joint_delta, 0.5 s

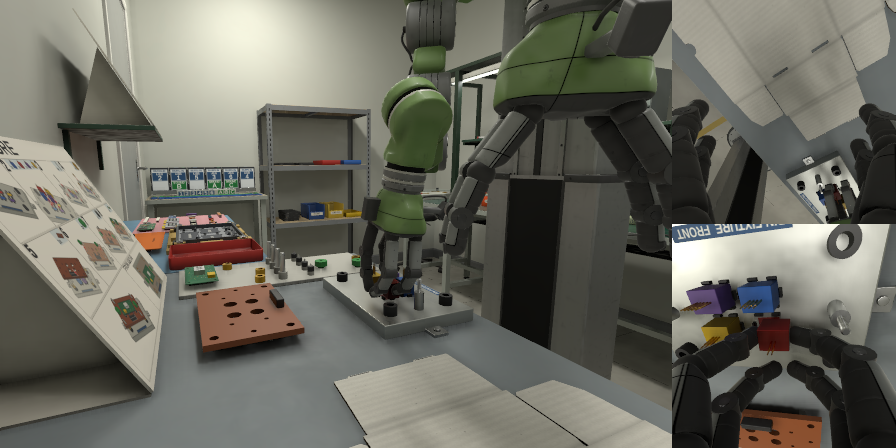R joints -51 11 19 72 119 136 91, 387 117 47, 9 -17 -98, 6 98 -16, 20, tips 18 -25 146, 18 10 144, -18 10 146, -18 -10 147. L joints 32 -26 81 59 118 150 -128, 404 398 173, 0 0 -100, 83 -56 0, 126, tips 18 74 147, 18 -74 147, -18 -74 147, -18 74 147. Torso joints 768. Base. Camera 661 585 228, -38 -91 -16, -92 39 -1

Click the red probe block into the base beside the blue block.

R499493509506489513490485t500519493i500480491m500500501r500500500 L500497503501499501499500 B500500500
